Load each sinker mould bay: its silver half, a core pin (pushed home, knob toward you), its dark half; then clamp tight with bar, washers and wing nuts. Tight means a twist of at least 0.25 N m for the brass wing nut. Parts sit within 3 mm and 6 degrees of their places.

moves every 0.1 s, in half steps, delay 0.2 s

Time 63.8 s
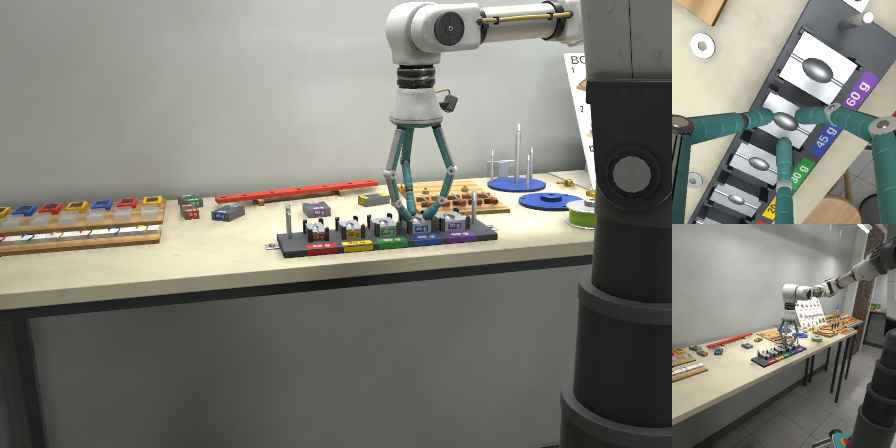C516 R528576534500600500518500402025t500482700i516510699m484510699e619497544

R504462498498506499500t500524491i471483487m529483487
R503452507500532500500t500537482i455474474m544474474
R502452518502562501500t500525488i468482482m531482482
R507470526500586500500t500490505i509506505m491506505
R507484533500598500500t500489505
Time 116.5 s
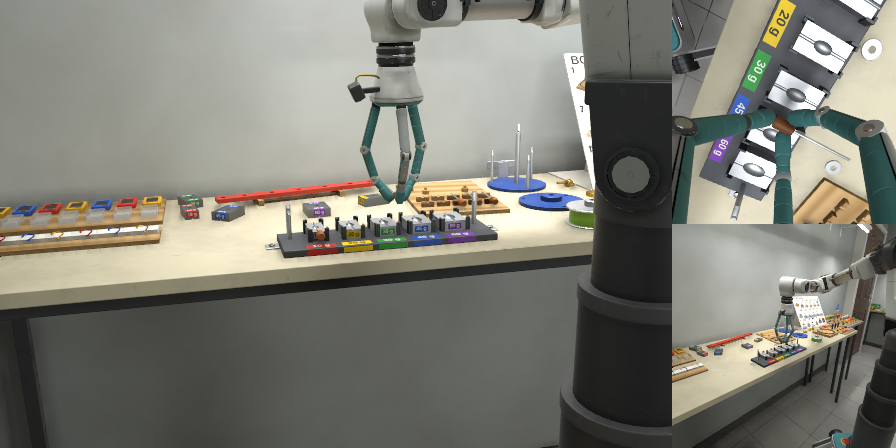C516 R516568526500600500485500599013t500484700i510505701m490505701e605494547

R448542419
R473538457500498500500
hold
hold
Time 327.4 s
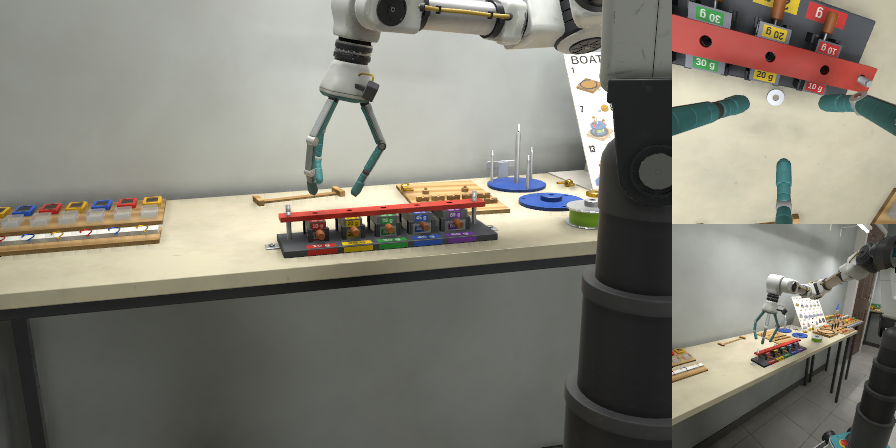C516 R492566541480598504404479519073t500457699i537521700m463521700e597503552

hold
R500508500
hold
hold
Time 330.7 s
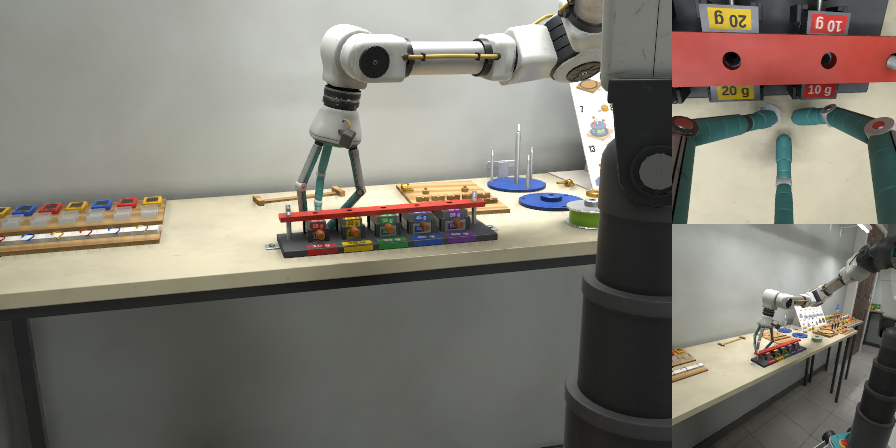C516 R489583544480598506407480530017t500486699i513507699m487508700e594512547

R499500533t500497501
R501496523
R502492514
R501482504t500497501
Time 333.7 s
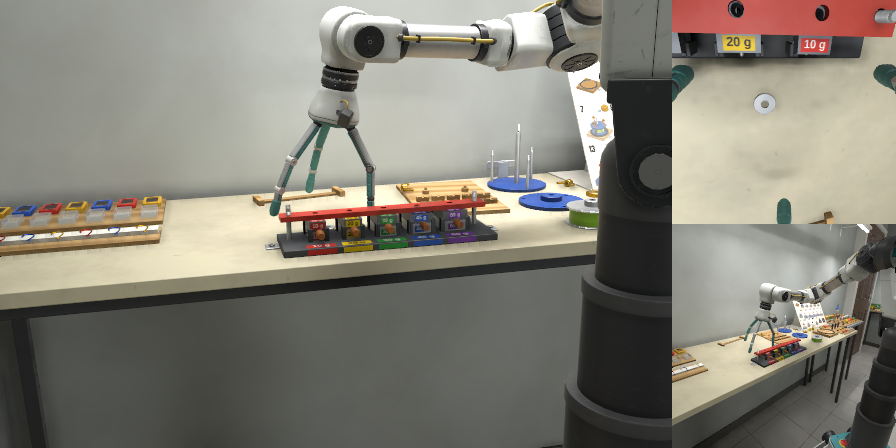C516 R488574550480598506407479530170t500409699i580546700m421546700e594507550

R516454463488520471500t500512500i491495500m510494500
R516508457487522466500t500512500i491495500m510494500
R514552464489518472500t500512500i491495500m510494500
R509572477t500513500i491495500m510494500
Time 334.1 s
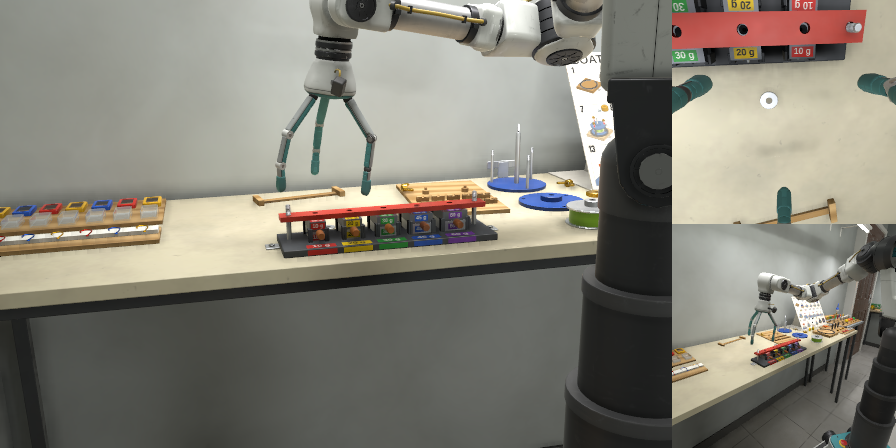C516 R491566546492600503408492539138t500426699i567539700m435538700e587507551

R507576489t500512500i491495500m510494500
R505572493t500512500i491495500m510494500
R503552497t500512500i491494500m510494500
Rt500500501i491494500m510494500
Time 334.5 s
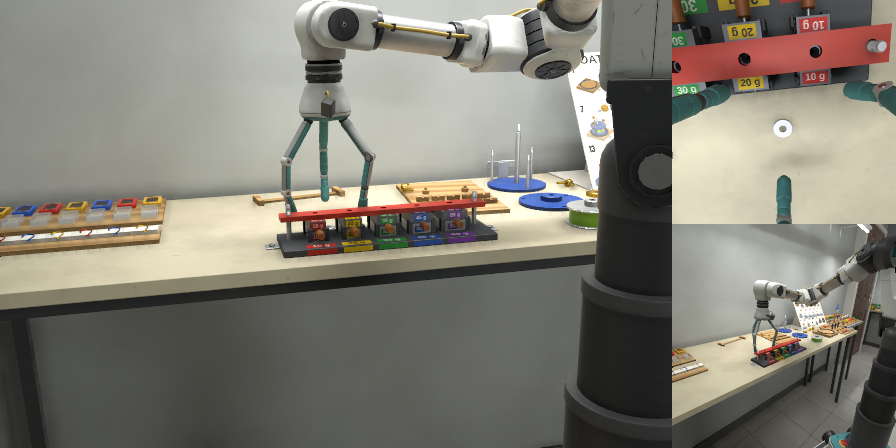C516 R492577543500600500410500543109t500441699i555532700m448530700e584511548

Rt500498500i490494500m510494500
Ri490495500m510494495
Ri489495500m510494485
Ri490495494m510494474
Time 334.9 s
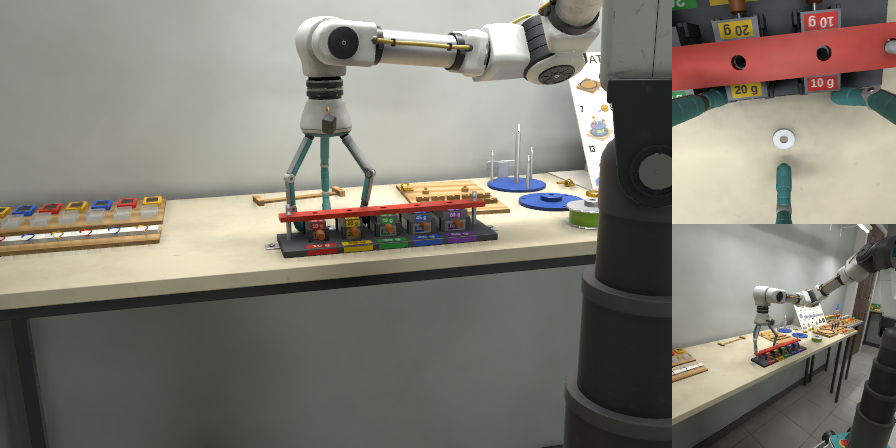C516 R492581543499600500410500543091t500440699i545526700m462522698e584512547

Ri490494479m510495474
Ri489494469m509495484
Ri491495476m503499494
Ri492495489m502498499
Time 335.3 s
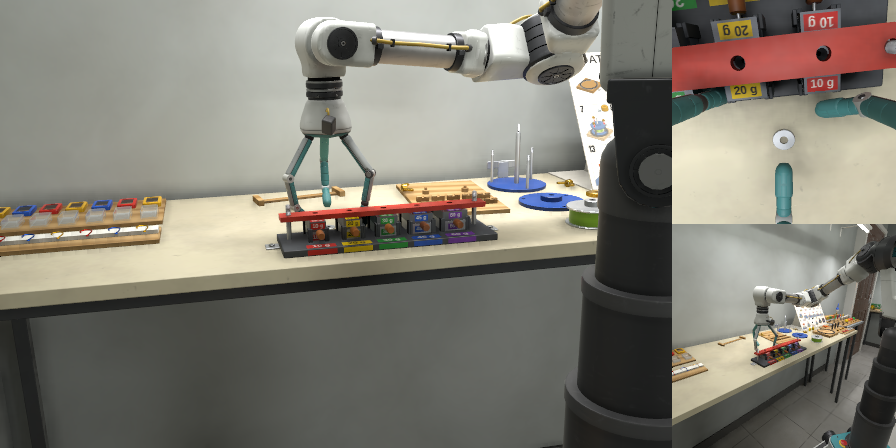C516 R492581543500600500410500543067t500441699i528516678m476514668e584513547

Rt500511500i496497503m506496497
Rt500532496i484490497m520489489
R500498497t500551490i473484487m529484481
R496498498501500502500t500552487i472484482m524486483
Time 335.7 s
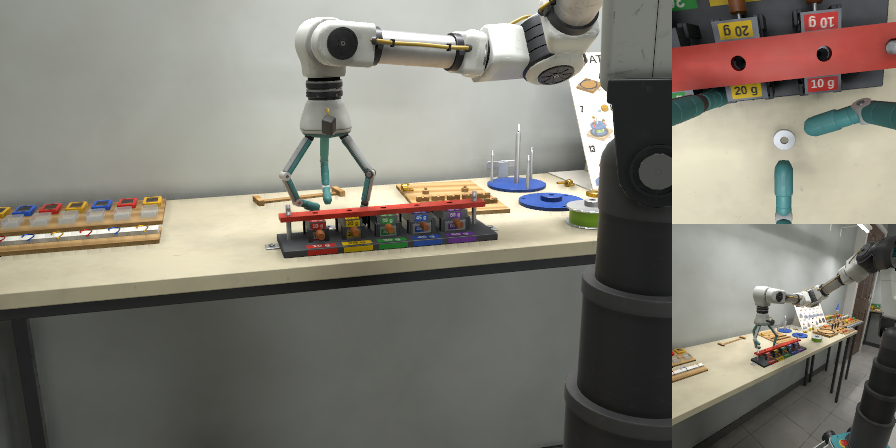C516 R493581543501600499410501543048t500446699i518510670m486508663e584513547

Rt500555482i476487481m517490493
Rt500515483i492497491m499501509
Rt500478484i526516510m472516519
Rt500474489m472517519
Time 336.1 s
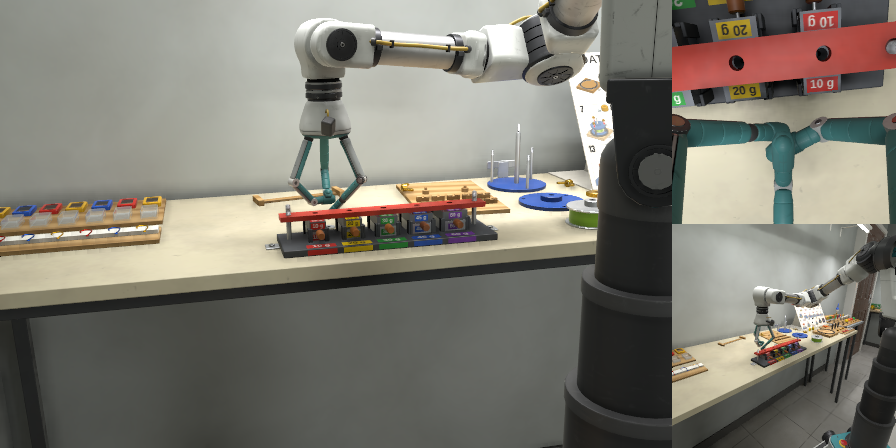C516 R492581543500600500410500543005t500504680i493494657m511493645e584513547

Rt500481493m475514515
R502496499m490506507
Rm495503504
hold
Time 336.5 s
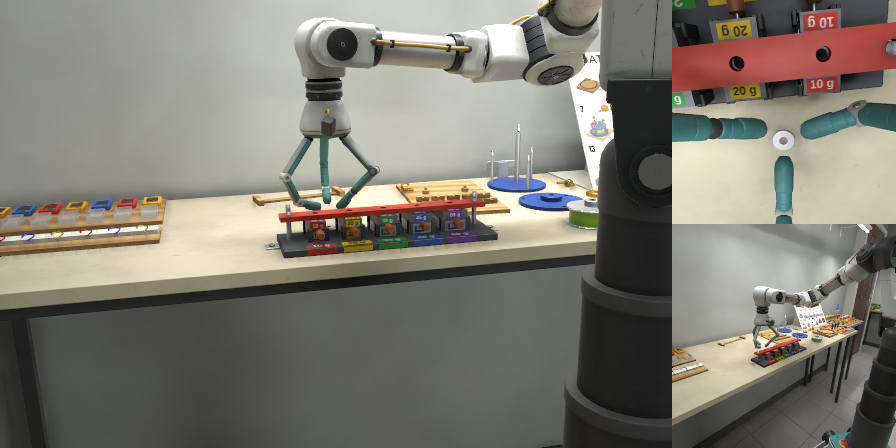C516 R492581543500600500410500543031t500477667i519511667m482510665e584513547

hold
R500508513
R499522527
R500534534
R500542531
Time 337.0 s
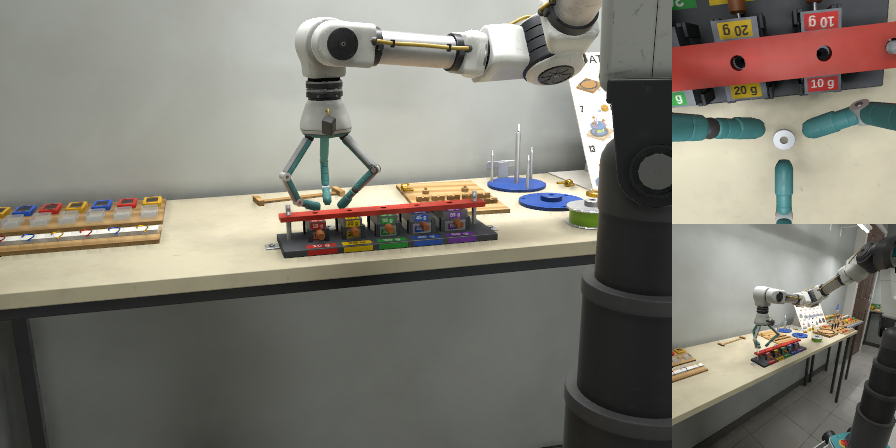C516 R492581544500600500410500543034t500477667i520511667m480512667e584513547

R501546520
R501544510
R500532503
hold
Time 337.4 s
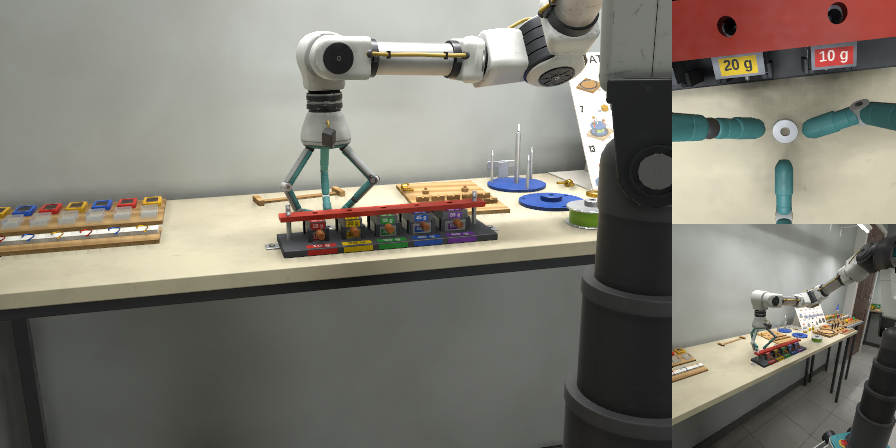C516 R492588549500600500410500543034t500477667i520511667m480512667e584514546

hold
hold
hold
Rt500502500i498499500m502499500
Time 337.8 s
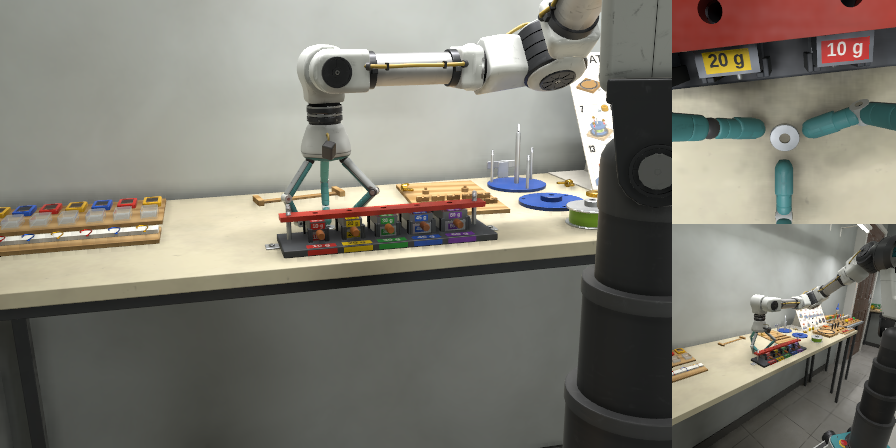C516 R492591549500600500410500543034t500477667i520511667m480512667e584515545

Rt500504500i496498500m504498500
Rt500504500m504498500
Rt500504500i496498500m504498500
Rt500504500i496498500m504498500
Rt500504500i496498500m504497500
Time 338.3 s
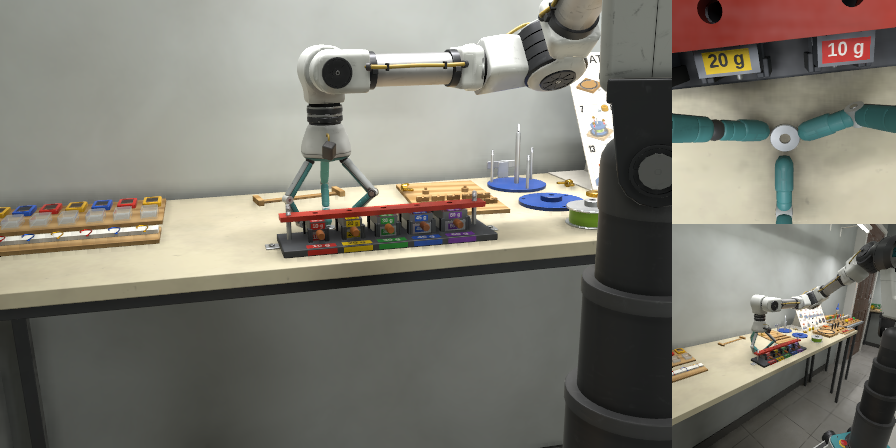C516 R492591549500600500410500543023t500482667i515509667m485509667e584515545

Rt500504500i496497500m504497500
Rt500500501i500499500m500500501
Rt500501499i497498498m503498498
Rt500503498i495497497m505497497
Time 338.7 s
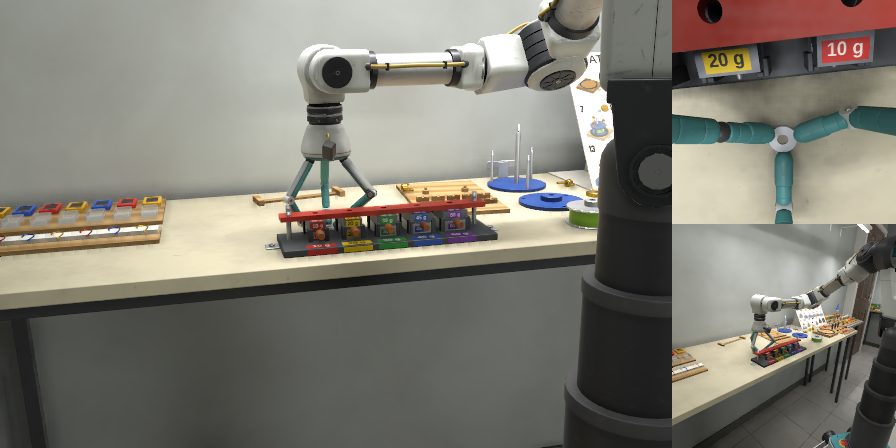C516 R492591549500600500410500543018t500485667i513508668m487508668e584515545

hold
hold
R500494497
R500488497
R500480497
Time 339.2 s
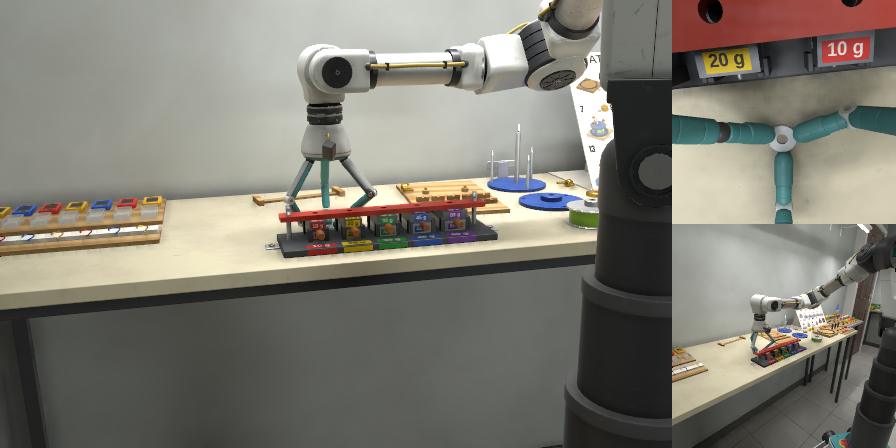C516 R492591549500600500410500543017t500485666i513507667m487507667e584515545

R502472499
R502456499
R500440497
R498420491500508500500
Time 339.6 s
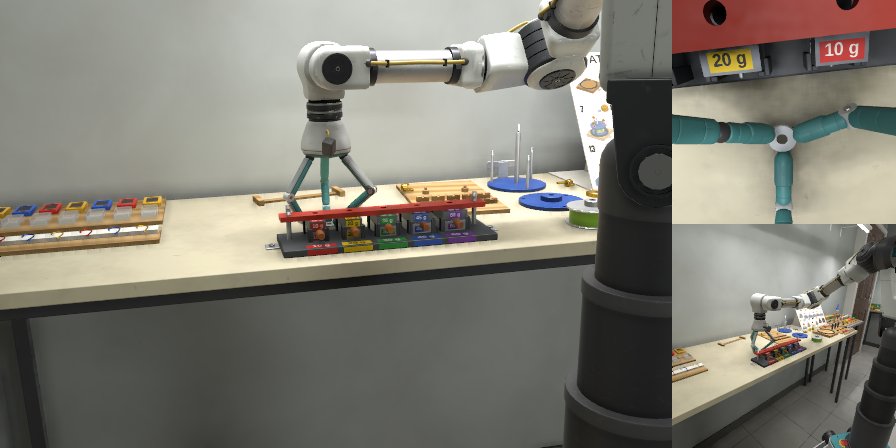C516 R492589549500600500410500543017t500485667i513507667m487507667e584514546

R492410481500520500500
R479414460500546500500
R464428439500572500500e453512488
R452450423500594500500e441512487
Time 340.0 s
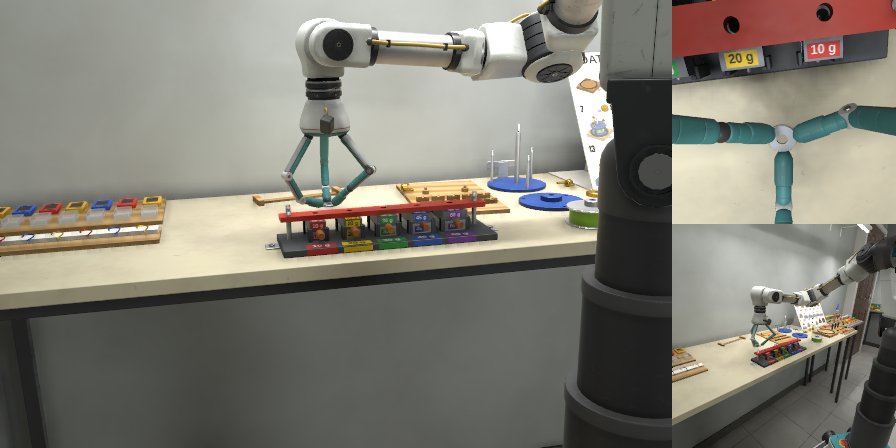C516 R491578548500600500412500548017t500485667i513507667m487507667e583511548

R447470414499604498500e437502491
R447482411500608500500e438492495
R450492414500606500500e440500488
R457502426500592500500e449512480
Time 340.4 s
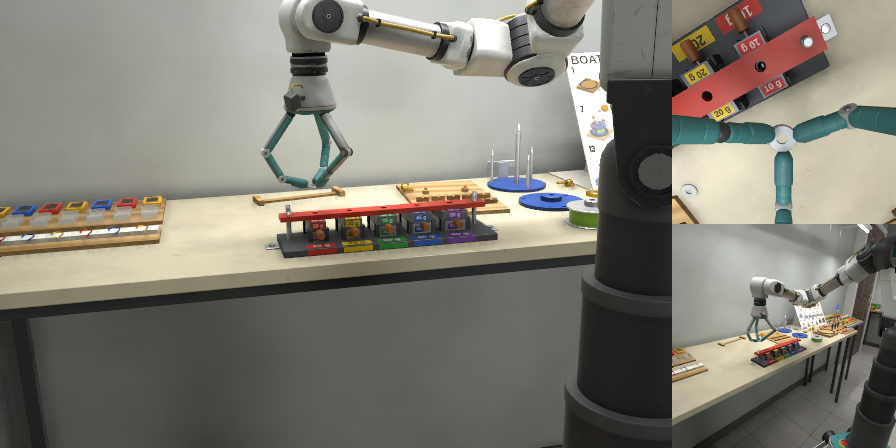C516 R484570537500600500444500583017t500485667i513507667m487507667e573513546

R465510441500572500500
R477512461500546500500
hold
hold
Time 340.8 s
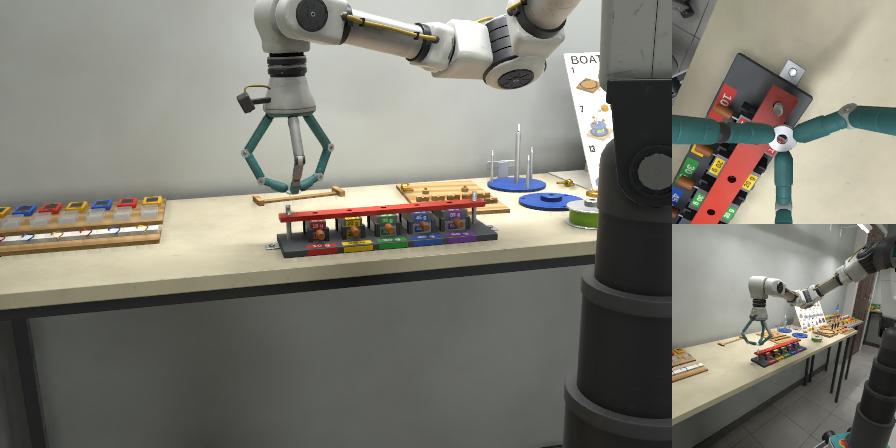C516 R478571526500600500487500599017t500485667i513507667m487507667e566515542

hold
hold
hold
hold
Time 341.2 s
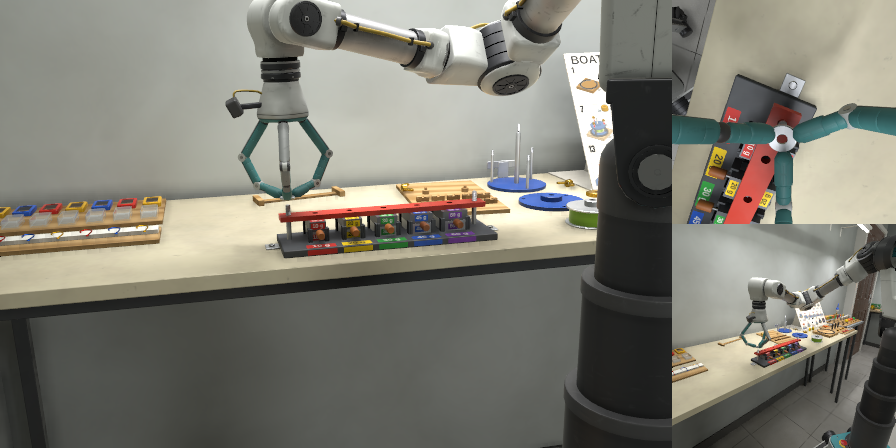C516 R477572525500600500494500600017t500485667i513507667m487507667e565516542

R502502499
R503508500
R503510500
R502510499
R500508497
R500508497
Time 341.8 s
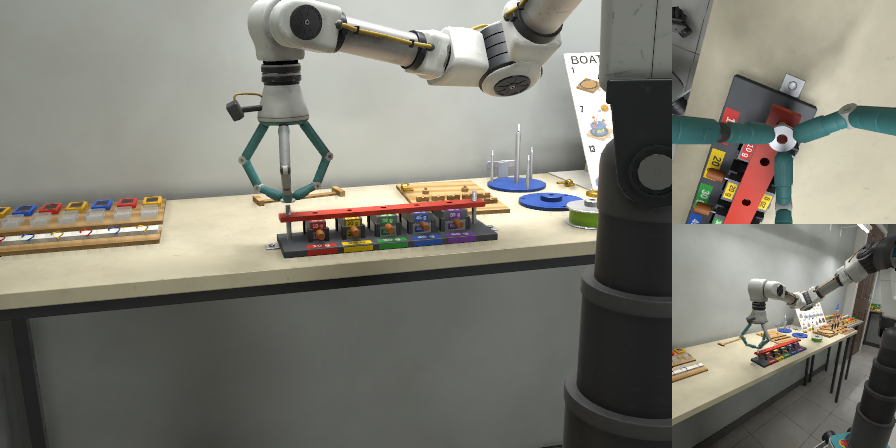C516 R477573525500600500494500600017t500485667i513507667m487507667e566516541

R500508497
R502510499
R500512497
R502514499
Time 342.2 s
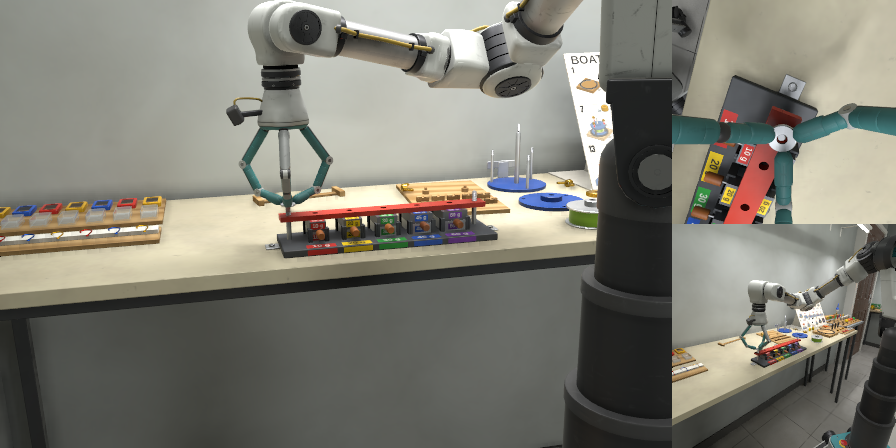C516 R477575525500600500494500600017t500485667i513507667m487507667e566517541

R500514497
R503512497
hold
hold
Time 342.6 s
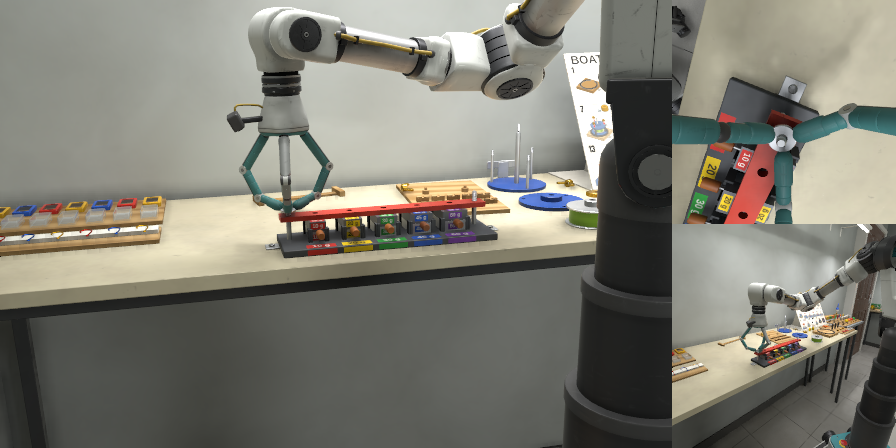C516 R477577525500600500494500600017t500485667i513507667m487507667e566517541

hold
hold
Rt500502500i497498499m503499499
R500496497t500501500i499500500m500500501
R500492497t500499500i501501500m499501500
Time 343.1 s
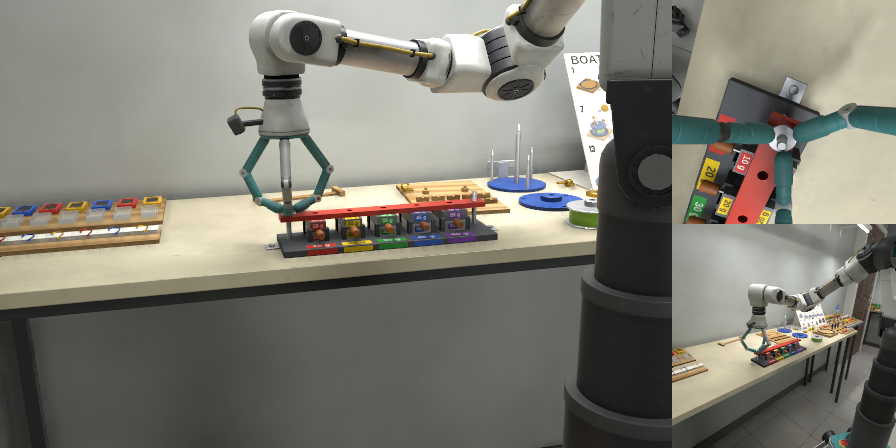C516 R477578525500600500494500600017t500485667i513507667m487507667e566518541

R500488497t500498500i502501500m498501500
R502480499t500497500i503501500m497501500
R502470499t500493500i506504500m494504500
R502458499
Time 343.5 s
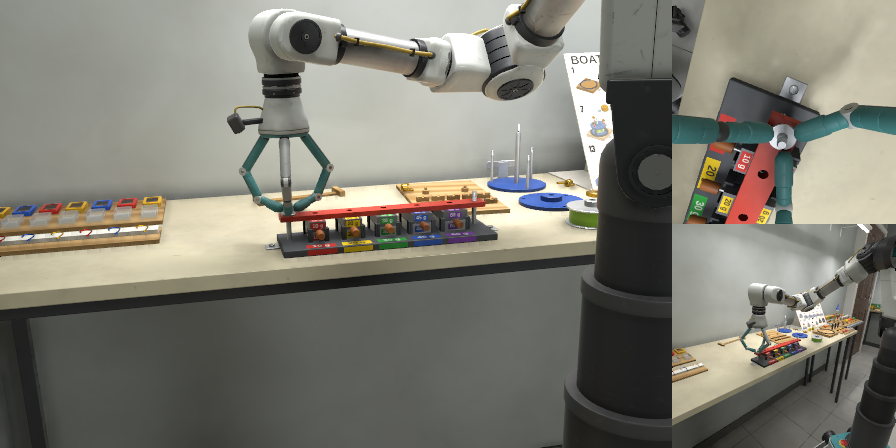C516 R477577525500600500494500600021t500483667i515508668m485508668e566517541

R504450499500498500500t500496500e498470523
R525460510500490500500e523452539
R553474528500476500500e554446548
R590488549500460500500e598440556
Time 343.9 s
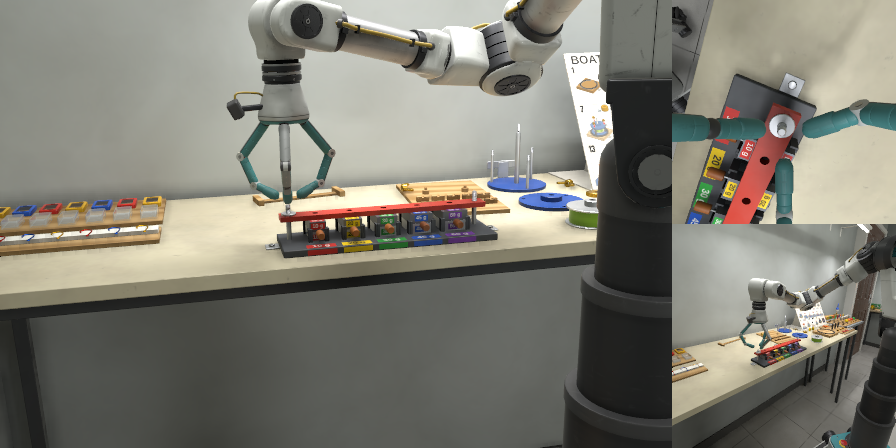C516 R477571525500600500493500600033t500477667i520512668m480512668e566514543

R618498567500446500500e629430558
R639504579500438500500
R648508584500434500500
R652510585500430500500e659388538
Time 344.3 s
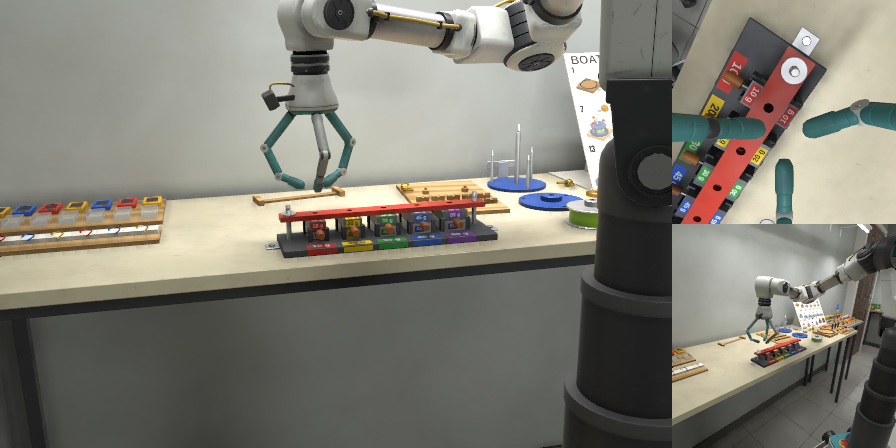C516 R493570534500600500469500595033t500477667i520512668m480512668e583504552

R652512585499430498500e649368530
R643516580499434498500
R628522572500440500500
R590536549500458500500
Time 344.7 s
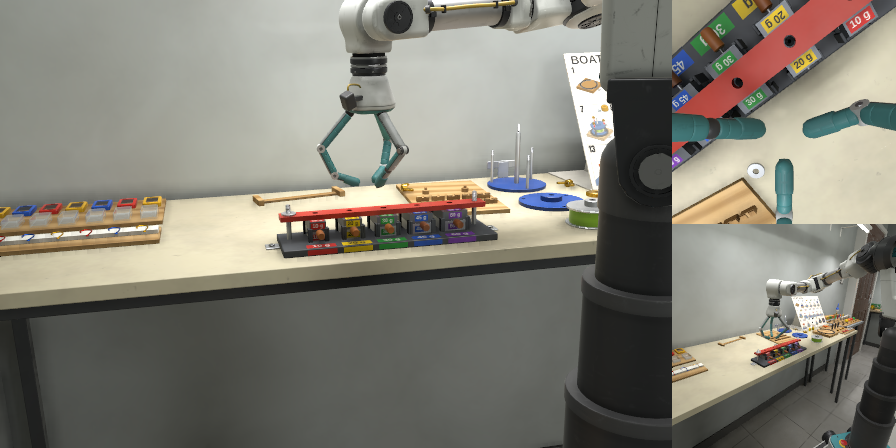C516 R516573548500600500437500578033t500477667i520512668m480512668e606485557

R552550527
R522544510
hold
hold
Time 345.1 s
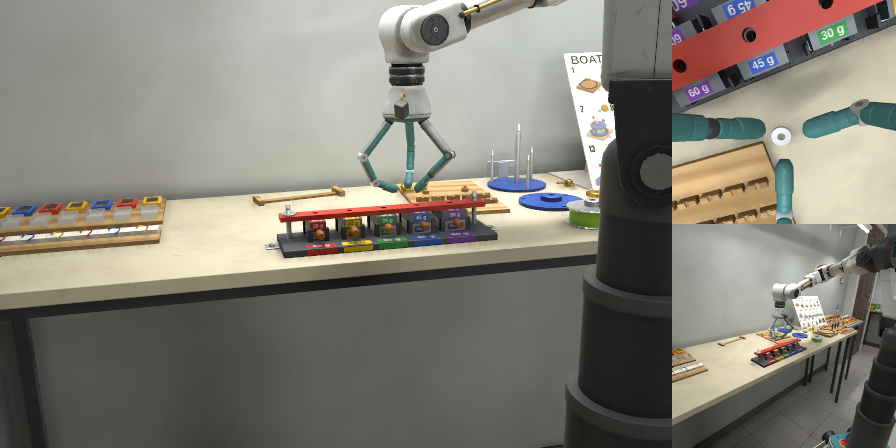C516 R527580555500600500424500565033t500477667i520512668m480512668e614475558

hold
hold
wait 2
R505508512
R508520525
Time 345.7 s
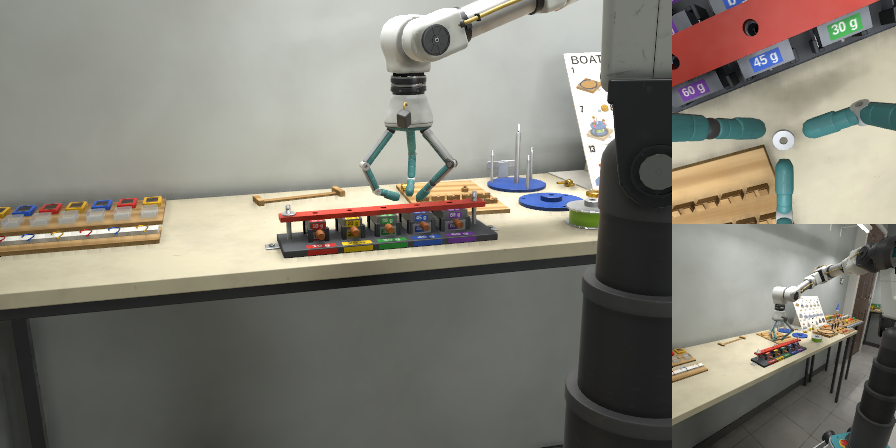C516 R527581555500600500424500565033t500477667i520512668m480512668e614476558

R510534533
R508542530
R505546522
R503544510
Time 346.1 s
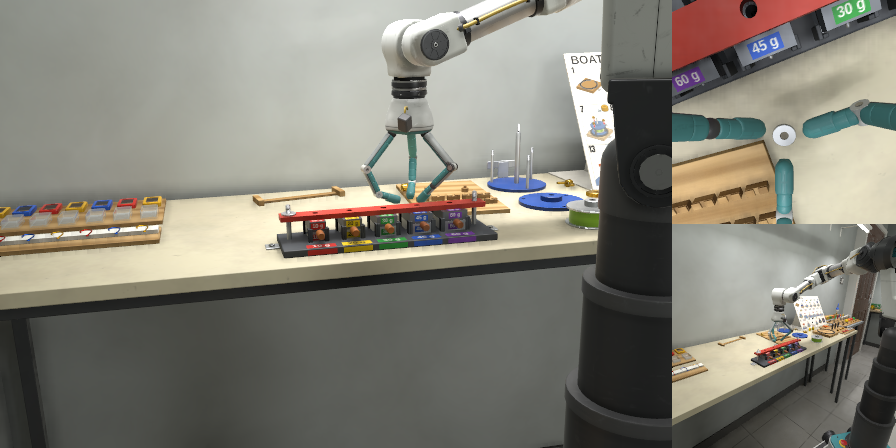C516 R528584558500600500424500565033t500477667i520512668m480512668e613477558

R501532502
hold
hold
hold
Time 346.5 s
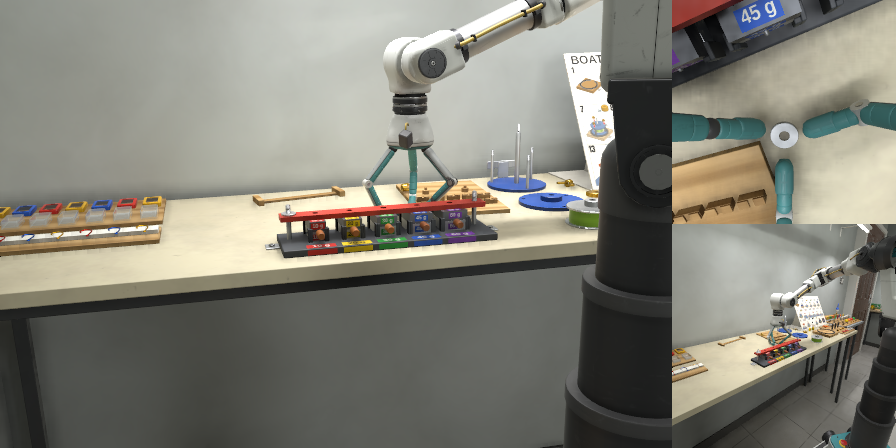C516 R529591561500600500424500565033t500477667i520512668m480512668e613481557

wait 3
R500498497
hold
hold
Rt500504501i496497500m504497500
hold
Rt500505500i496497500m505497500
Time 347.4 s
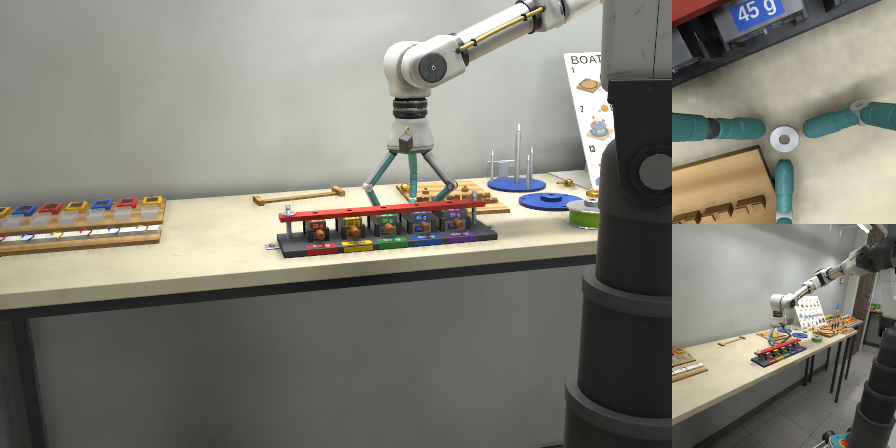C516 R529591561500600500424500565033t500477667i520512668m480512668e613481557

R500498497t500505500i496498500m505497500
Rt500505500i496498500m505497500
Rt500505500i496498500m505497500
Rt500501499i498499499m502499499
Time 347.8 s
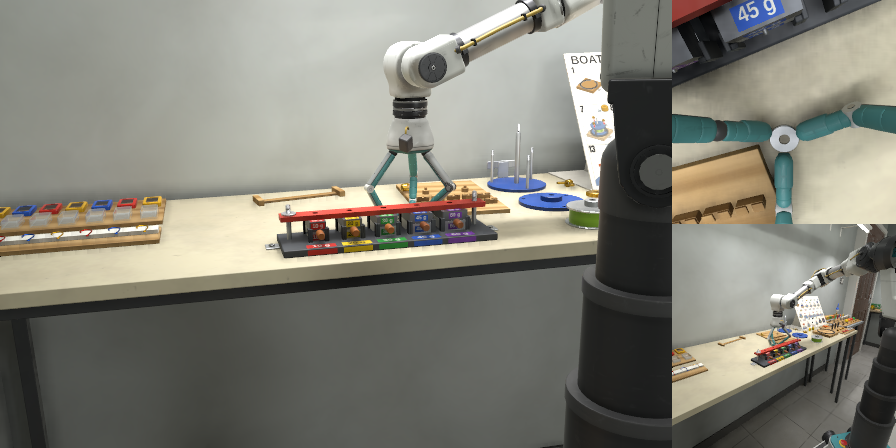C516 R529591561500600500424500565019t500484667i514508667m486508668e613481557

Rt500502498i496498497m504498497
Ri495497496m505497496
Ri495497497
Rt500503499
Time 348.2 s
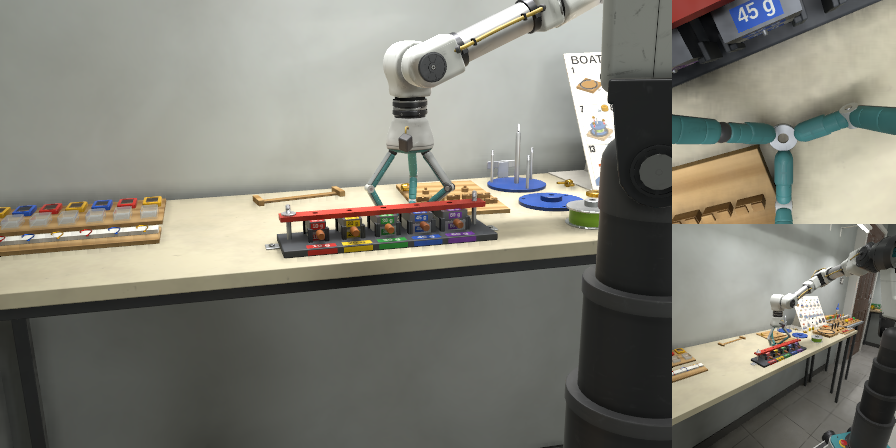C516 R528591561500600500424500565017t500486667i514508668m487507668e613481557

hold
hold
R500494497
R500488497
R500482497
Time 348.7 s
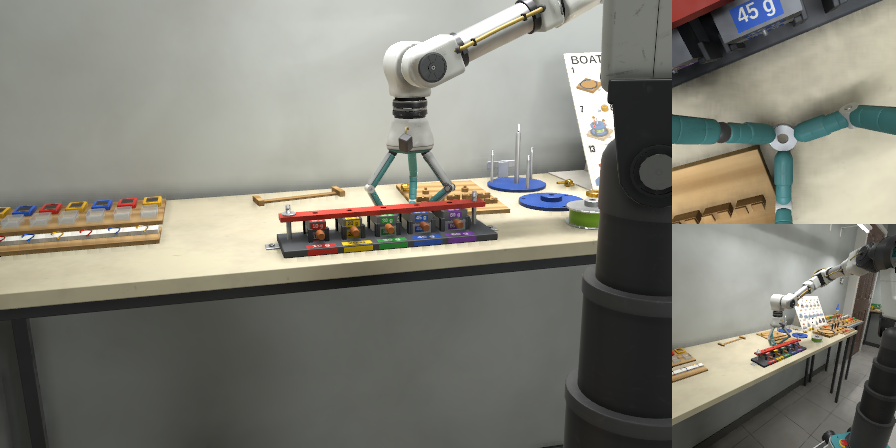C516 R529591560500600500424500565017t500486667i514508667m487507667e613481557

R500472497
R500458497
R503440497500498500500
R508424493500492500500
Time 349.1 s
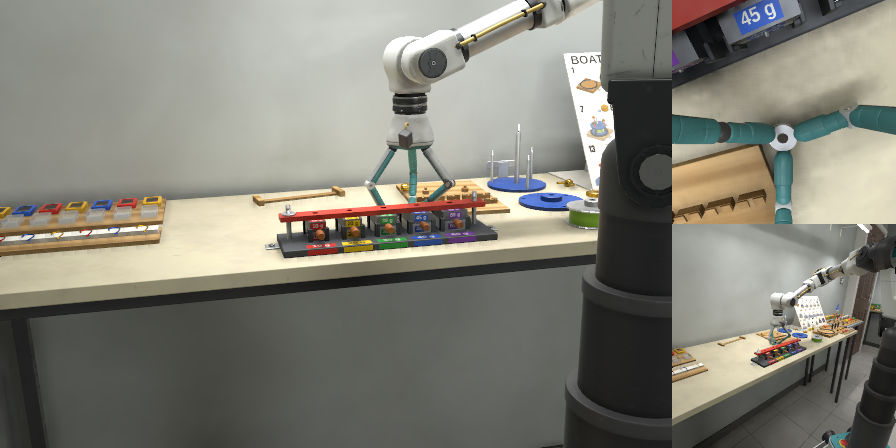C516 R528588560500600500424500565017t500485667i514507667m487507667e613479557

R515414484500482500500
R537416466500456500500
R557428446500432500500
R575446431500410500500
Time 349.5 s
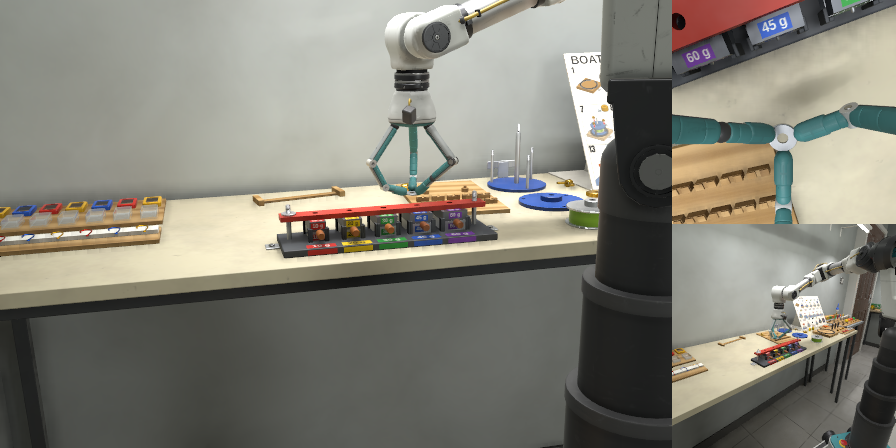C516 R530577559500600500419500559017t500485667i514507667m487507667e616469558

R584466420499400498500
R587480417499396498500
R584492420499400498500
R572502430499414498500
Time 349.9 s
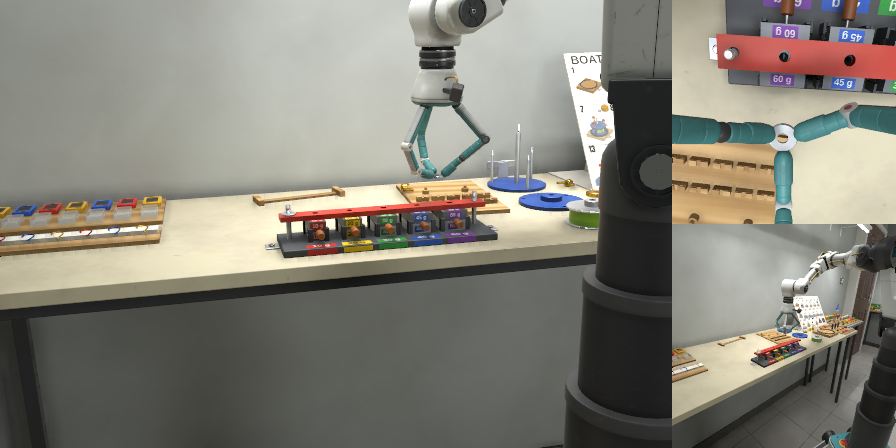C516 R542570548500600500401500513017t500485667i514507667m487507667e620450557

R557512443499432498500
R537512463499456498500
hold
hold
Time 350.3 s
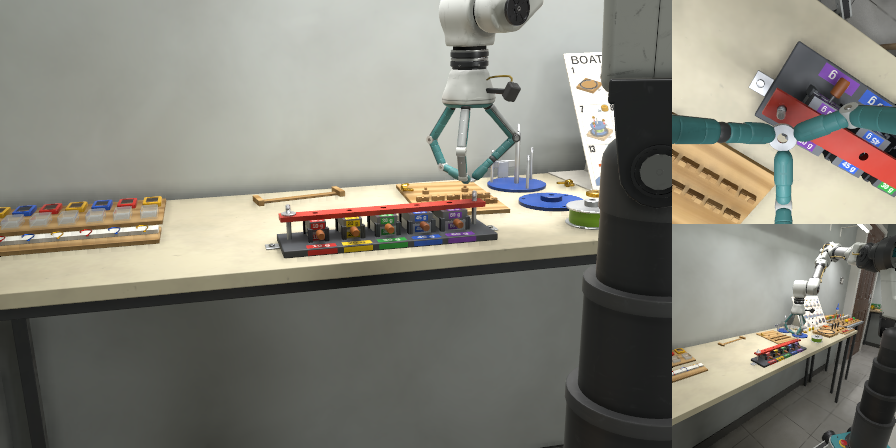C516 R552571539500600500404500473017t500485667i514507667m487507667e621441555

hold
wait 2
Rt500504498m504498498
hold
R500502497
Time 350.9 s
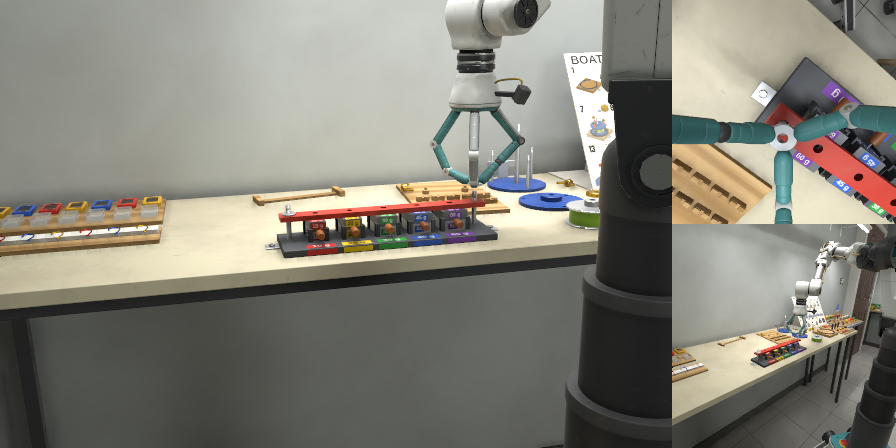C516 R553572538501600500405500469017t500485667i514507667m487507667e621440555

R499508498
R499510498
R499510498
R500510497
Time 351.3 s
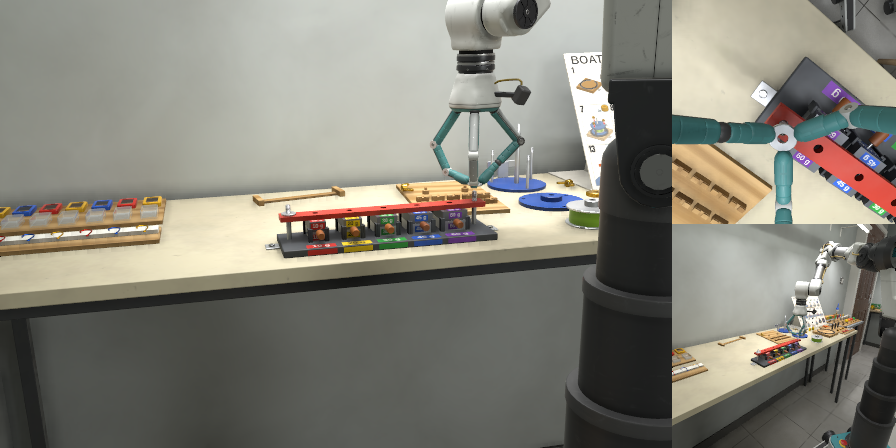C516 R553572539501600500405501469017t500486667i514508667m487507667e621441555

R500508497
R500508497
R500510497
R500512497
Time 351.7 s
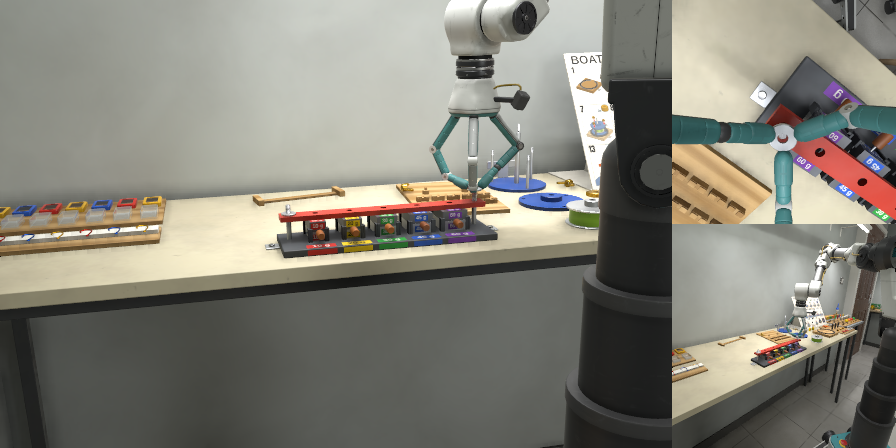C516 R552574539501600500405500469017t500486667i514508667m487507667e620443556

R502514496
R500514497
R500512497
R502508499
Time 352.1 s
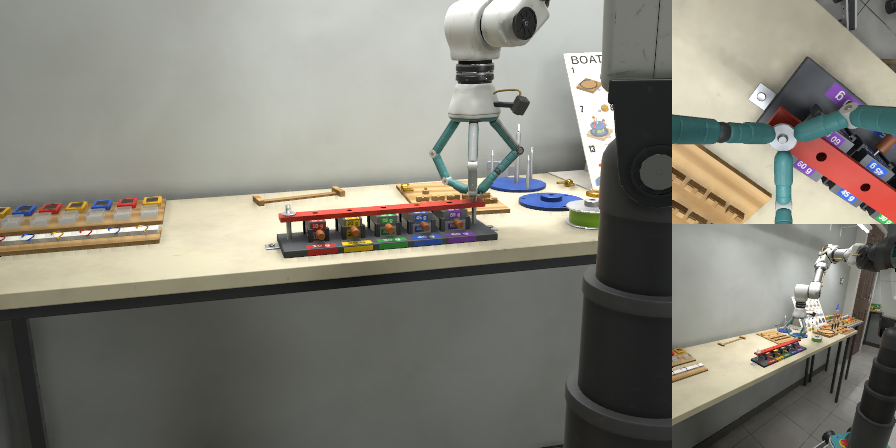C516 R553576539501600500405501469017t500486667i514508667m487507667e620445556

hold
hold
hold
Rt500503498i496498498m503498498
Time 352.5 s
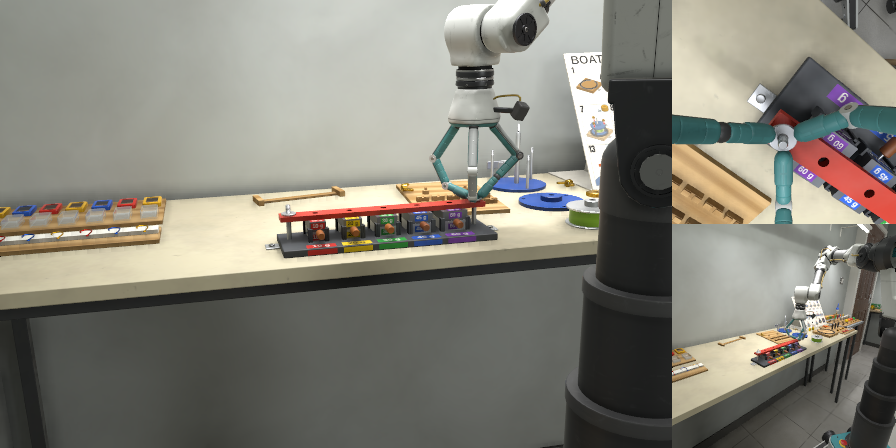C516 R553578539501600500405500469017t500486667i514508667m487507667e620446556

R500496497t500501500i499499500m501499500
R500492497t500499500i501500500m499500500
R500488497t500498500i501501500m499501500
R500480497t500497500i502501500m498501500
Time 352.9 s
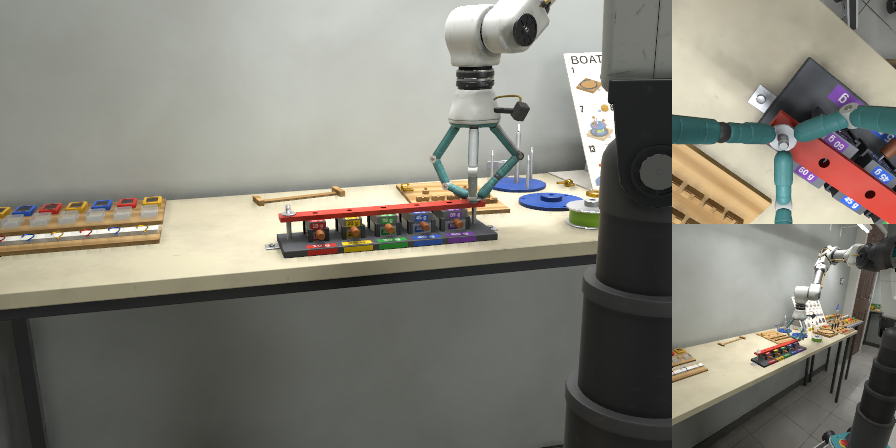C516 R553578539501600500405500469017t500485667i514507668m487507668e620446556

R500470497t500493500i506504500m494504500
R500458497t500493501m494504500
R500452497m495503500
R500460497
